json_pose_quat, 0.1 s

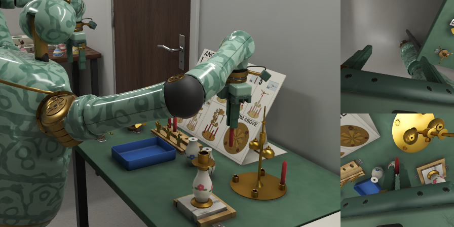R 553 -354 170, 1 0 -100, -22 -97 0, 11. L 390 366 202, 0 0 -100, 0 -100 0, 110. Base. Camera -239 -1266 636, 51 79 -35, 84 -54 1
{"right": {"position": [0.553, -0.354, 0.170], "rotation": [0.001, -0.994, 0.112, -0.003], "gripper": 0.011}, "left": {"position": [0.390, 0.366, 0.202], "rotation": [0.000, 1.000, 0.000, 0.000], "gripper": 0.110}, "base": [0.000, 0.000, 0.000]}

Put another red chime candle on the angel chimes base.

{"right": {"position": [0.548, -0.406, 0.166], "rotation": [-0.002, -0.999, 0.051, 0.001], "gripper": 0.000}}
